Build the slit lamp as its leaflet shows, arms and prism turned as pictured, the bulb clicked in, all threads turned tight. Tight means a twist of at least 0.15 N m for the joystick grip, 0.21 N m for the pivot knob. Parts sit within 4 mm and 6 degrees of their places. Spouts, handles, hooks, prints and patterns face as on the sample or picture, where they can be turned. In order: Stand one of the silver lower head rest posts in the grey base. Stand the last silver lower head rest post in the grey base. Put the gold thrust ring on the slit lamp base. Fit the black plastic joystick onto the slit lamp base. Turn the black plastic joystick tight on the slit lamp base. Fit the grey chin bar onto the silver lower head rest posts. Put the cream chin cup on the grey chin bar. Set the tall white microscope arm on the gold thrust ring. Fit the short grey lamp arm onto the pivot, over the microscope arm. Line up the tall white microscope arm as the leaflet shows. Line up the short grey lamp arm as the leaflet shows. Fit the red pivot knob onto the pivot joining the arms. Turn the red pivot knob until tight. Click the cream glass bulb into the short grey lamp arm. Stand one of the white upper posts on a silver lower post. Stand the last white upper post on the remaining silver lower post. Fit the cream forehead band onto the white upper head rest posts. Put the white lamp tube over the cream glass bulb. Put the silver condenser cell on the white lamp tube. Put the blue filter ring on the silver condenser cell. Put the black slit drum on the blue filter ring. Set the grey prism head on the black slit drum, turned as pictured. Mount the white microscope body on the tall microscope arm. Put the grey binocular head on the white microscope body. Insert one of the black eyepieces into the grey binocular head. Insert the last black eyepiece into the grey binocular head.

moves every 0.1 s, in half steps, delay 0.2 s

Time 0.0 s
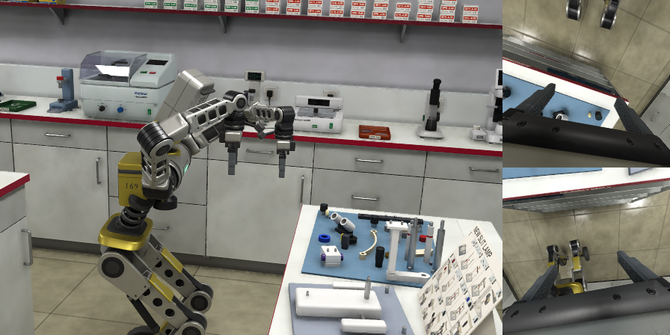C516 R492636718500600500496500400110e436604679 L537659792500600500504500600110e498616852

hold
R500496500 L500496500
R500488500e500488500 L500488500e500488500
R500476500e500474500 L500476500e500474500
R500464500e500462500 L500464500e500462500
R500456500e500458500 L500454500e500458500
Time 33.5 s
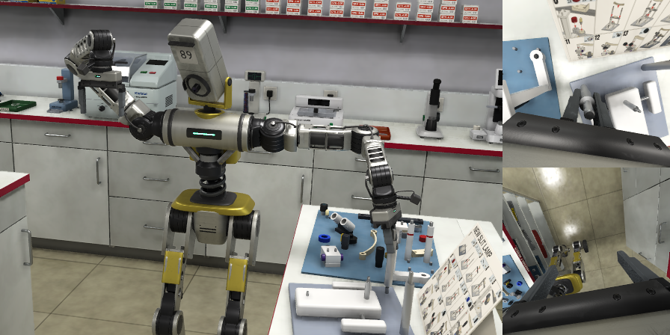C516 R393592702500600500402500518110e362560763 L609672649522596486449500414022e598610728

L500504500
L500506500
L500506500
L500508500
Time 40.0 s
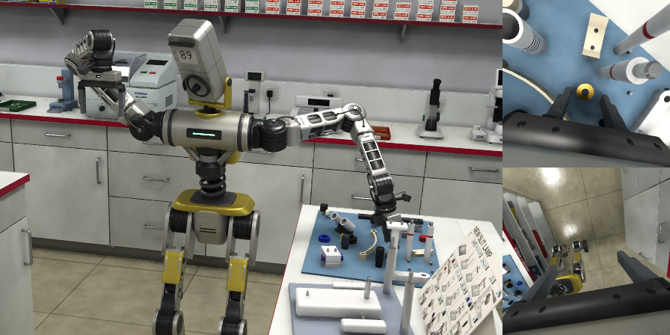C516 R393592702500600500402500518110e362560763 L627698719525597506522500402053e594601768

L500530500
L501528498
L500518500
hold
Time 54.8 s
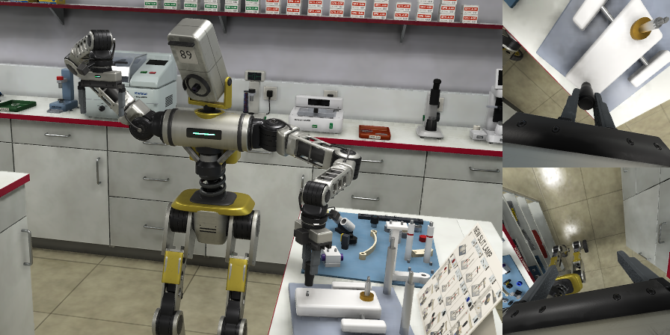C516 R393592702500600500402500518110e362560763 L548679623499600499548500412026e577622689

L499502502
hold
hold
hold
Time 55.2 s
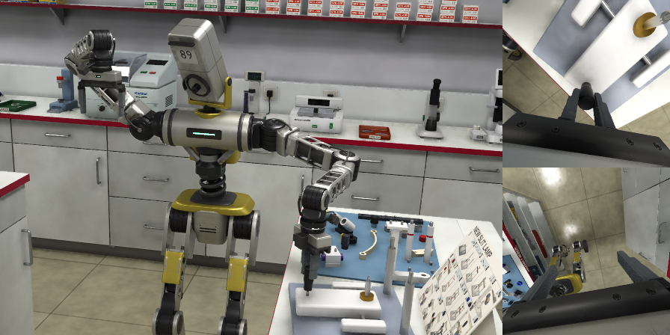C516 R393592702500600500402500518110e362560763 L547681623499600499548499412026e577622690

L500502500501500498500
L500506500503498497500
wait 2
L500502500
L500506500
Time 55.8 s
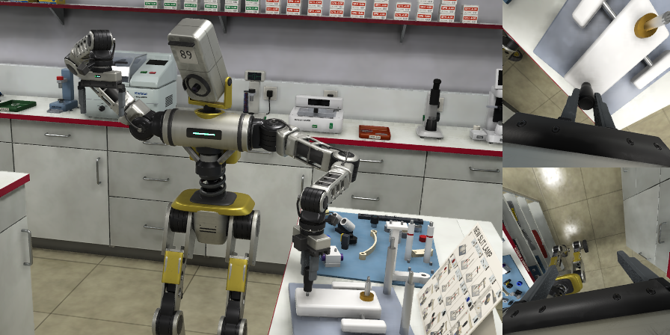C516 R393592702500600500402500518110e362560763 L547681623501600500549500413026e576622689

L500508500
L501508498
L500510500
L500510500
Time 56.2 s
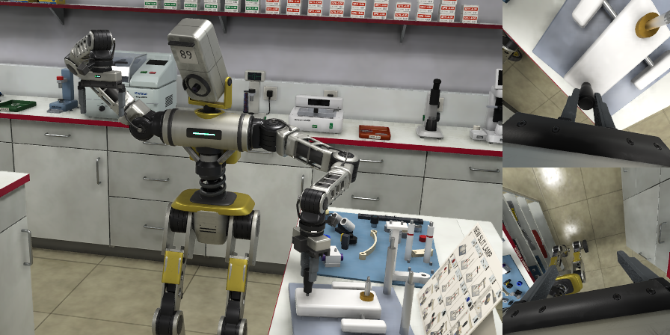C516 R393592702500600500402500518110e362560763 L547683623500600500549500413026e576623689

L500508500
L500508500
hold
hold
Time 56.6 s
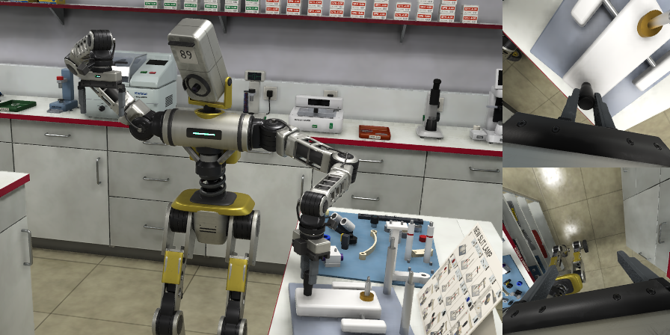C516 R393592702500600500402500518110e362560763 L547685623501600500549500413026e576623689

hold
L500504500500544500500
L500504500500586500500
L500504500500604500500
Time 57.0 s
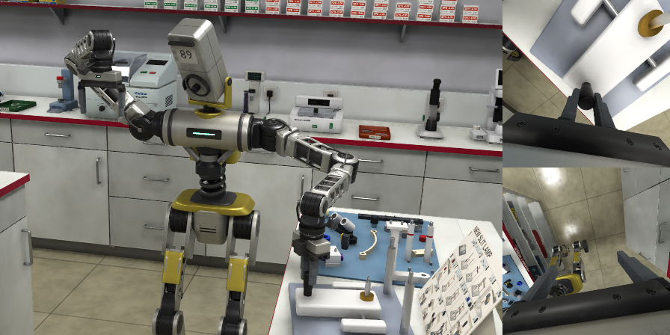C516 R393592702500600500402500518110e362560763 L547685623501600500539500408026e576623689

L500504500500606500500
L500504500500608500500
L500504500500606500500
L500504500500606500500
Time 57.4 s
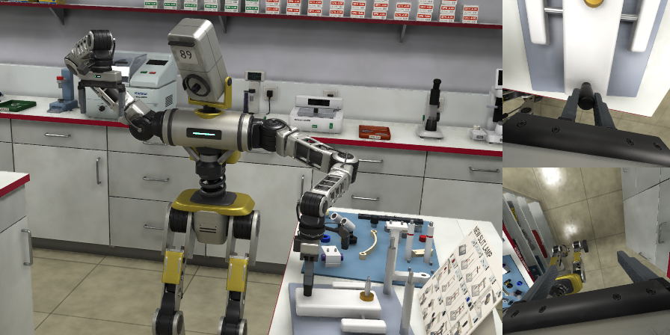C516 R393592702500600500402500518110e362560763 L547685623500600500464500407026e576623689

L500504500500606500500
L500504500501606498500
L500504500501606498500
L500504500501608498500e499494497
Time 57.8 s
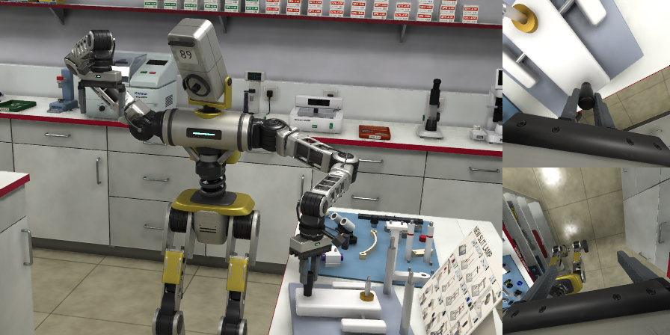C516 R393592702500600500402500518110e362560763 L547685623500600500409500458026e576623689

L500504500501608498500
L500504500501606498500
L500504500501606498500
L500504500501606498500
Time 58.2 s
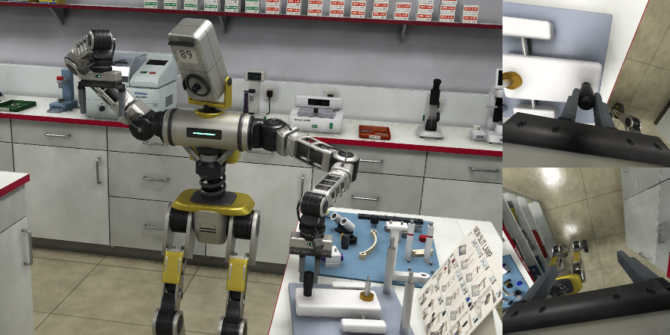C516 R393592702500600500402500518110e362560763 L547685623500600500406500533026e576622689

L500504500501606498500
L500504500499606497500
L500504500499608497500
L500504500499608497500
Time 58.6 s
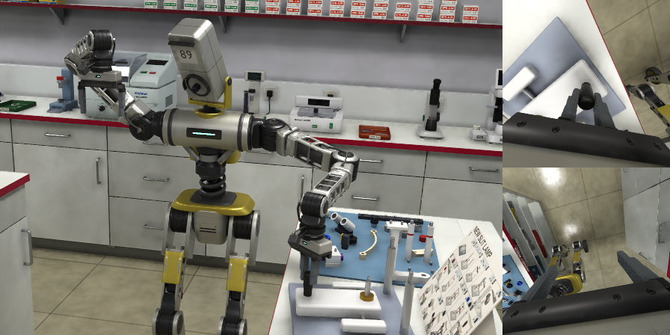C516 R393592702500600500402500518110e362560763 L547685623500600500455500590026e576622689

L500504500498606499500
L498504499498606499500
L498504499499606497500e498492495
L500504500498608499500
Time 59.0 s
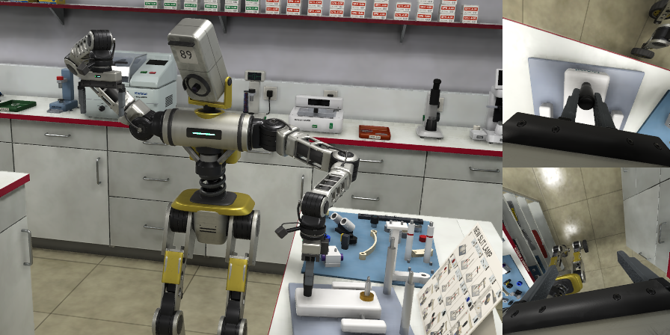C516 R393592702500600500402500518110e362560763 L547685623500600500531500595026e576622689

L500504500500608500500
L500504500500606500500
L500504500500606500500
L500504500500606500500
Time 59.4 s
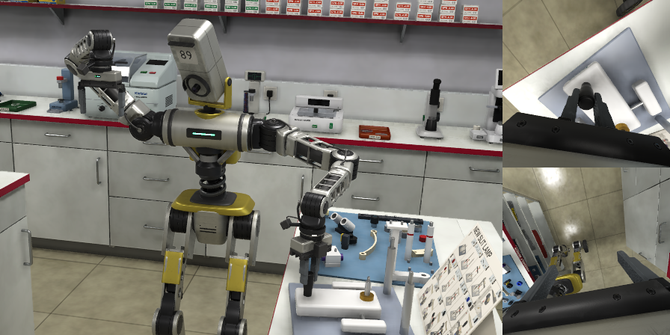C516 R393592702500600500402500518110e362560763 L547685623500600500589500546026e576621688

L500504500500600500500
L500504500500564500500
hold
hold
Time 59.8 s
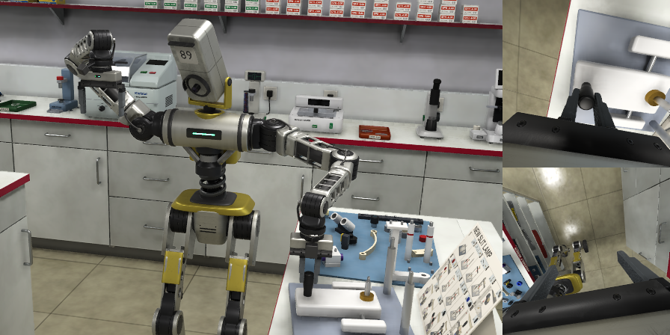C516 R393592702500600500402500518110e362560763 L547685623500600500599500483026e576621688

hold
L500504500500502500511
hold
hold
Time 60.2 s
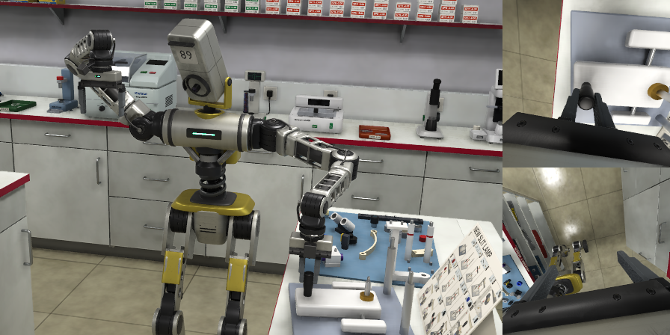C516 R393592702500600500402500518110e362560763 L547685623500600500598500481037e576621688

hold
L500500500500474500500
L500500500500432500500
L500500500500400500500
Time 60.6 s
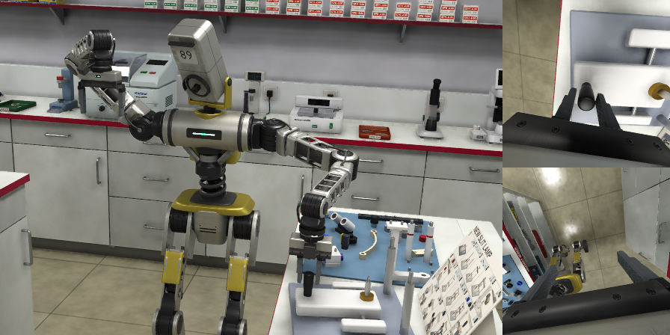C516 R393592702500600500402500518110e362560763 L547685623500600500599500488037e576621688

L499500502498390499500
L500500500498388499500
L500500500500388500500e500496500
L500500500499388502500
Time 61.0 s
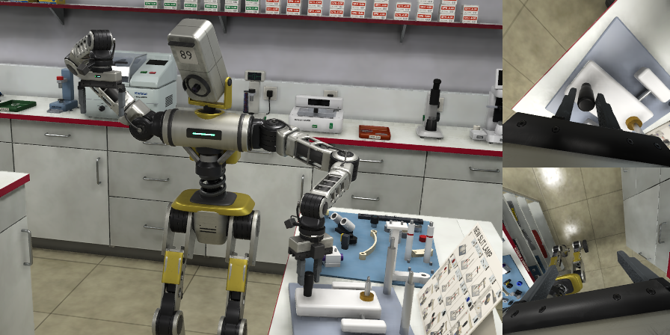C516 R393592702500600500402500518110e362560763 L547685623500600500580500560037e576622689

L500500500499388502500
L500500500500388500500
L501500498500388500500
L500500500500388500500
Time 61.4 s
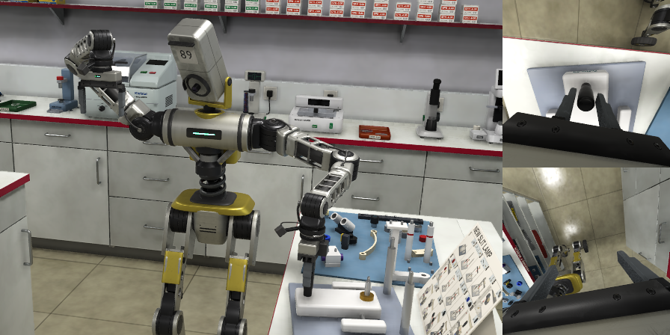C516 R393592702500600500402500518110e362560763 L547685623500600500510500600037e576622689

L500500500500388500500
L500500500500388500500
L500500500500388500500
L500500500498388499500e502496501
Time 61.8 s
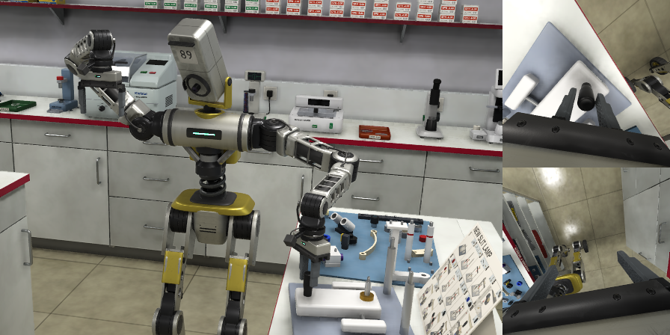C516 R393592702500600500402500518110e362560763 L547685623500600500434500575037e576622689

L500500500498388499500
L500500500499388502500
L500500500499388502500
L500500500500388500500
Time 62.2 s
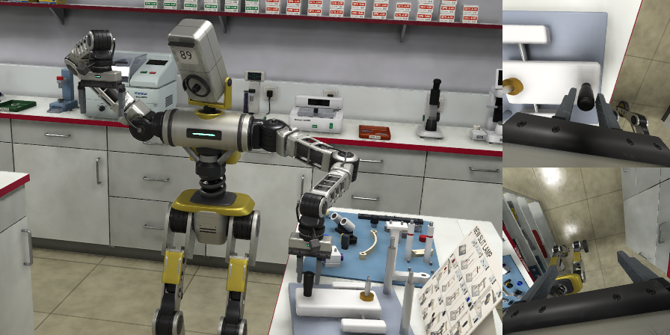C516 R393592702500600500402500518110e362560763 L547685623500600499400500502037e576622689

L500500500500390500500
L500500500500390500500
L500500500500388500500
L500500500500388500500
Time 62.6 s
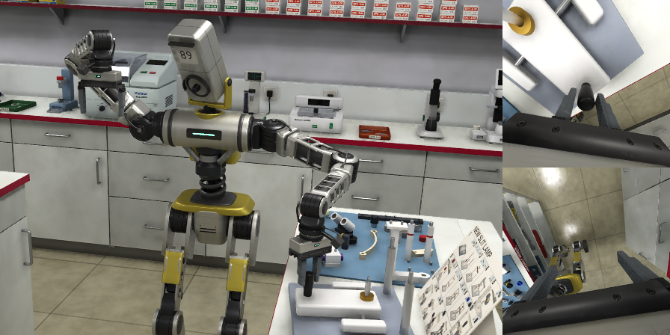C516 R393592702500600500402500518110e362560763 L547685623501600500430500429037e576623689

L500502500500388500500e500496500
L500500500500388500500
L500500500500388500500
L500500500500388500500
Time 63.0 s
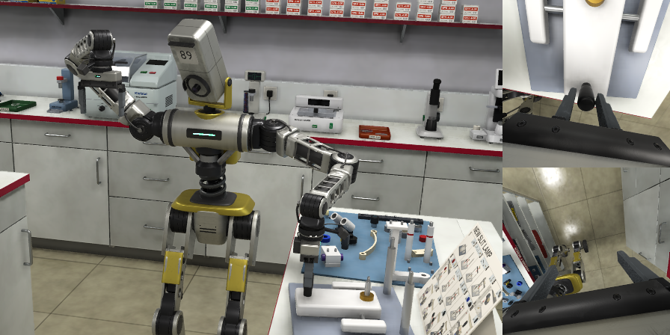C516 R393592702500600500402500518110e362560763 L547685623501600500505500400037e576623689

L500500500500388500500
L500500500500412500500
L500500500500456500500
hold
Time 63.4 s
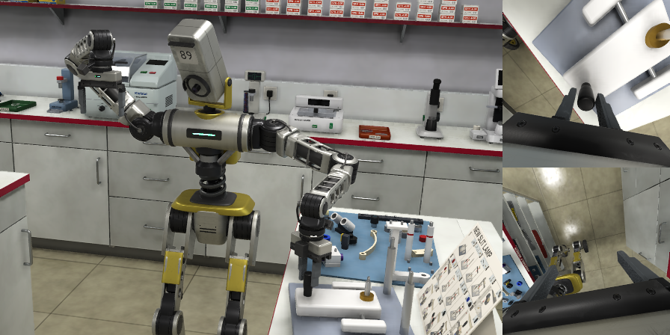C516 R393592702500600500402500518110e362560763 L547685623501600500572500431037e575624689

hold
L500500500500502500483
hold
L500500500
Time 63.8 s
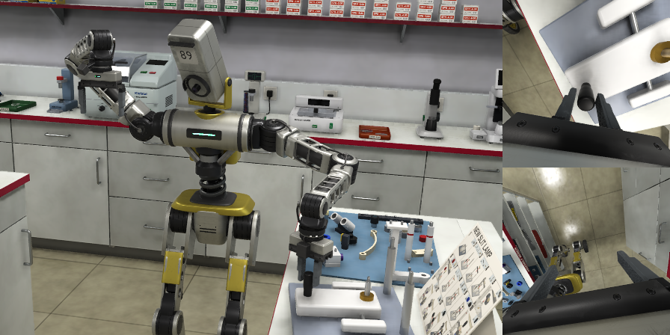C516 R393592702500600500402500518110e362560763 L547685623501600501576500435026e575624689

hold
L500500500500524500500
L500500500500568500490
L500500500500600500500
L500500500500610500500
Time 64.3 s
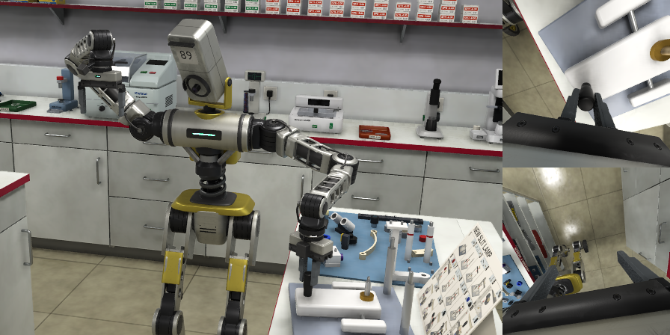C516 R393592702500600500402500518110e362560763 L547685623501600500566500425026e576624689

L500500500500612500500
L500500500500612500500
L500500500500612500500
L500500500500612500500e501490498
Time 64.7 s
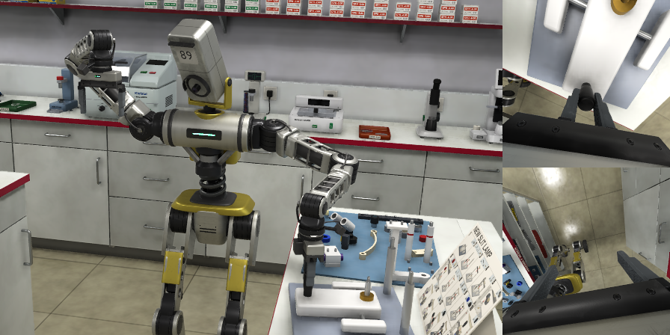C516 R393592702500600500402500518110e362560763 L547685623501600500492500400026e576624689

L500500500500612500500
L500500500500612500500
L500500500501612498500
L500500500501610498500
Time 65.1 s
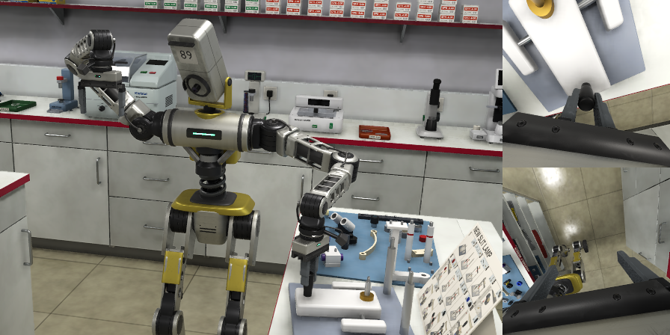C516 R393592702500600500402500518110e362560763 L547685623500600499421500438026e576622689

L500500500501612498500
L500500500501612498500
L500500500501612498500
L500500500501612498500
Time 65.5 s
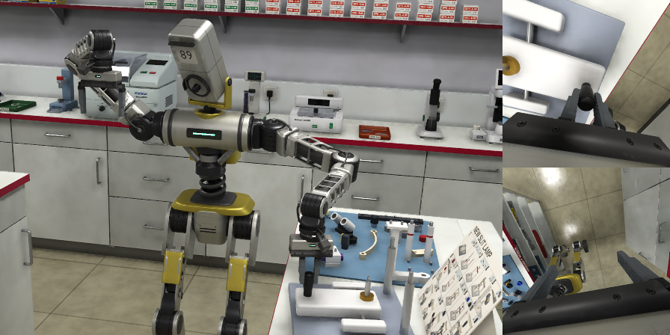C516 R393592702500600500402500518110e362560763 L547686623500600499401500516026e576622689

L500500500501612498500
L500500500499612497500
L500500500499612497500
L500500500499612497500
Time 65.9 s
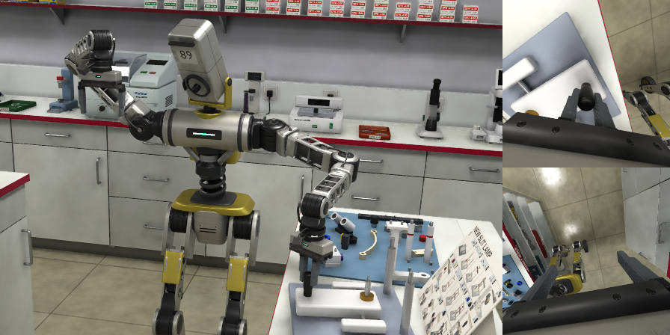C516 R393592702500600500402500518110e362560763 L547686623499600500444500583026e576622689

L500500500499612497500e498492495
L500500500499612497500
L500500500498612499500
L500500500498612499500
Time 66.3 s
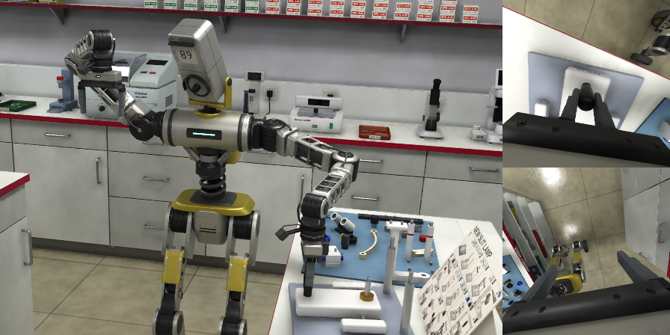C516 R393592702500600500402500518110e362560763 L547686623499600500523500597026e576621689

L500502500498612499500
L500502500498612499500
L500502500498612499500
L500502500498612499500
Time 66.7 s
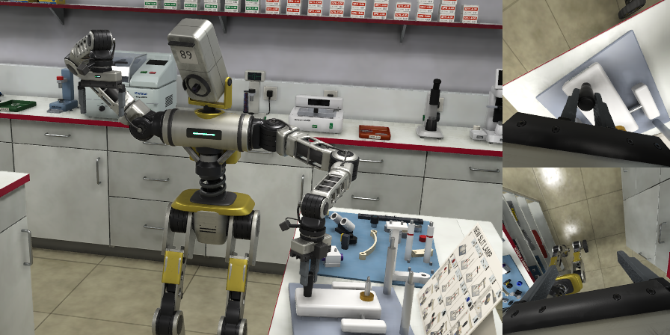C516 R393592702500600500402500518110e362560763 L547686623500600500587500550026e576621688

L500502500498588499500
L500500500498544499500
hold
hold
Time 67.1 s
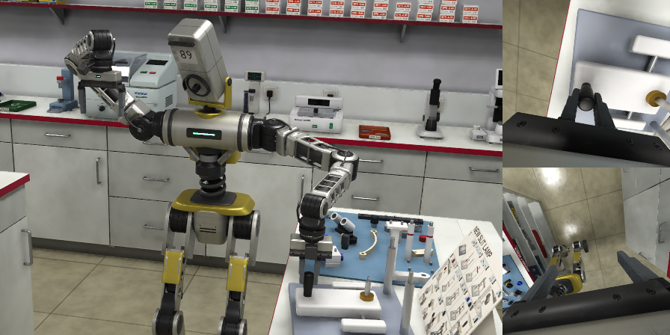C516 R393592702500600500402500518110e362560763 L547686623500600500598500483026e576621688

L500500500500500500511
hold
hold
L500500500498498499500
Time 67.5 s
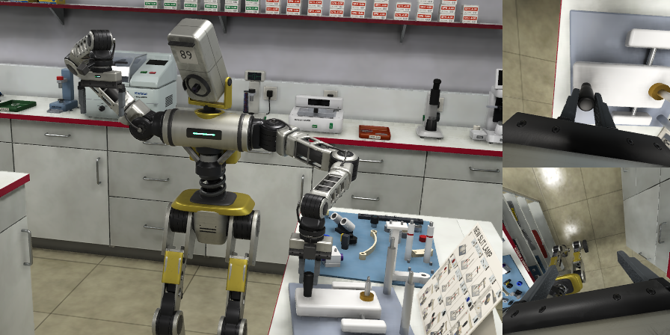C516 R393592702500600500402500518110e362560763 L547686623500600501598500481037e576621688

L500500500498492499500
L500500500500454500500
L500500500500412500500
L500500500500392500500e499496497
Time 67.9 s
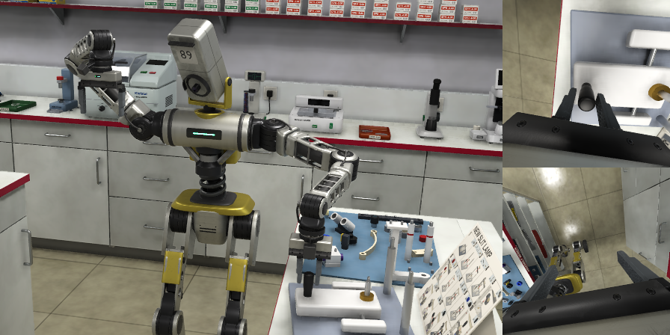C516 R393592702500600500402500518110e362560763 L547686623500600500599500487037e576621688

L500500500499390502500
L501500498497388501500
L500502500500388500500
L500500500500388500500
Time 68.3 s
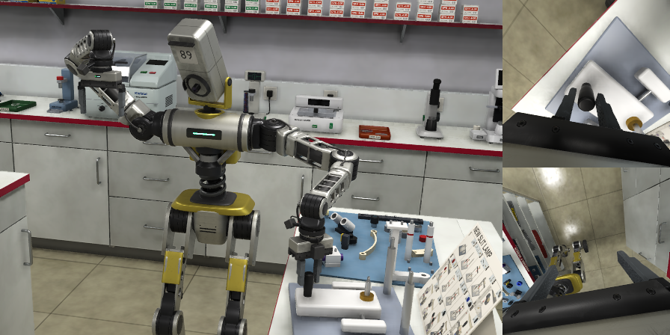C516 R393592702500600500402500518110e362560763 L547686623500600500580500560037e576621689

L500500500500388500500
L500500500500388500500
L500500500500388500500
L500500500500388500500
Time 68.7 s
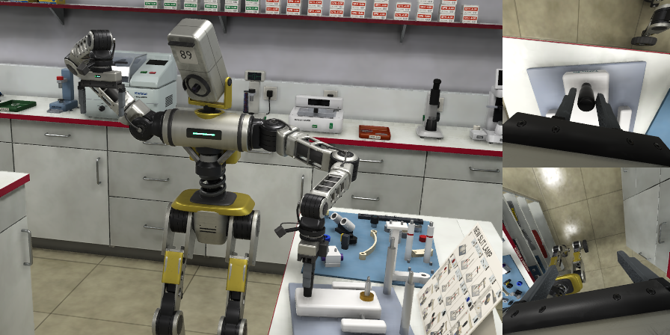C516 R393592702500600500402500518110e362560763 L547686623500600500510500599037e576622689

L500500500498388499500
L500500500498388499500e502494501
L500500500499388502500
L500498500499388502500
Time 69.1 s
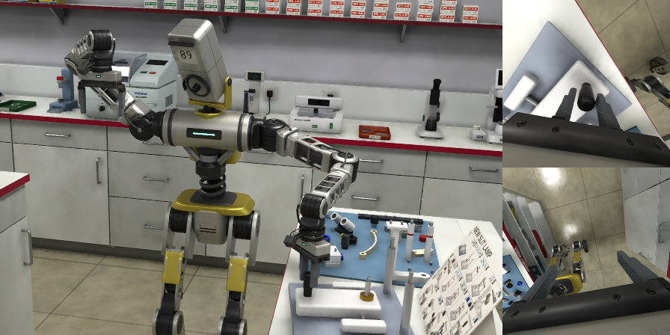C516 R393592702500600500402500518110e362560763 L547686623501600499434501575037e576622689

L500500500500388500500
L500500500500388500500
L500500500500388500500
L500500500500388500500
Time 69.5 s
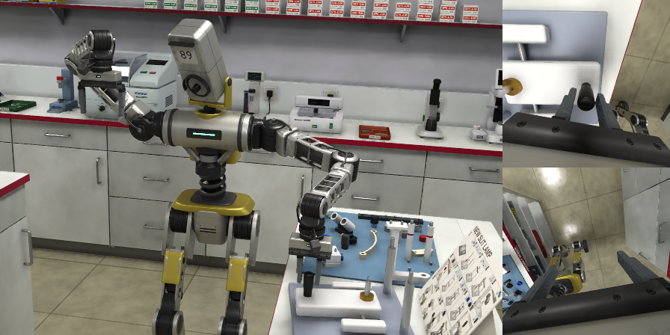C516 R393592702500600500402500518110e362560763 L547686623500600500400500502037e576622689

L500500500500388500500
L500500500500388500500
L500500500500390500500
L500500500500390500500
